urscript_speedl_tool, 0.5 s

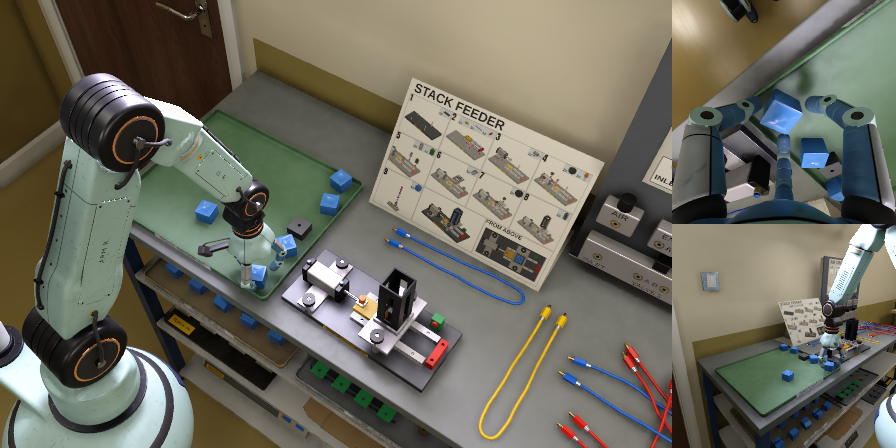R -172 1168 762, 0 100 0, 17 0 98, 56, tips 0 -36 147, 31 18 147, -31 18 147. Base. Camera 2104, 0 80 60, 100 1 0

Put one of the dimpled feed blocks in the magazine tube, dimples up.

speedl(in_tool([0.000, 0.000, 0.003, 0.00, 0.00, 0.00]), a=5)
rq_move(197)
set_thumb([0.000, 0.023, 0.000])
set_index([-0.020, -0.012, 0.000])
set_middle([0.022, -0.012, 0.000])
set_base([0.000, 0.000, 0.000])
